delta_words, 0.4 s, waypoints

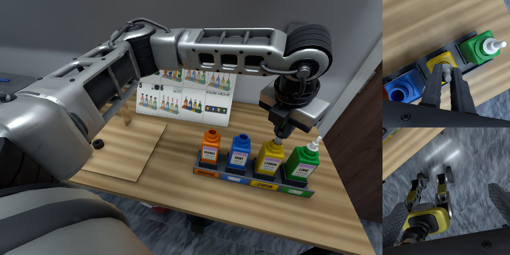R 331 26 5, 0 100 0, 80 0 -60, 110. L 224 279 298, 28 94 22, 59 1 -81, 13. Base. Head 37 42. Camera 469, 0 67 74, 100 0 0

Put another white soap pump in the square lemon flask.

R right 0 L down 24 close 13 B500500500 E499499
